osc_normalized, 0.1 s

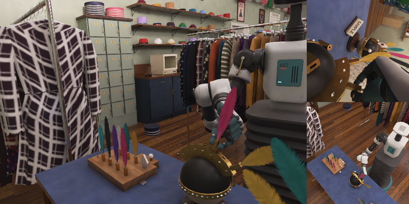R 520 -126 243, 84 -23 -50, 13 96 -24, 2, tips 13 34 123, 16 59 125, 7 45 63, -10 43 56, -22 41 51. Base. Camera 1095 97 506, -76 -61 -21, -61 79 -5

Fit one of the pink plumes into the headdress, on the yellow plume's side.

[-0.033, 0.008, 0.020, 0.000, 0.000, 0.000, 0.79, 0.002, -0.020, 0.003, -0.003, 0.024, 0.000, 0.000, 0.000, 0.000, 0.003, -0.003, 0.006, 0.000, 0.000, 0.000, 0.000, 0.000, 0.000]
